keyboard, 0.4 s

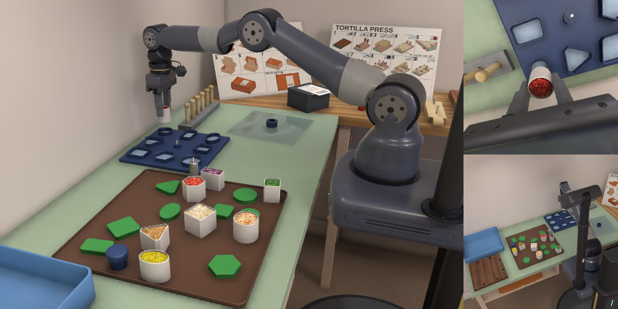R -213 445 1238, 0 100 0, -33 0 -94, 39. Base. Camera 537, 0 44 90, 100 0 0

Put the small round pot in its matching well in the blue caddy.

> f10 w1 x13
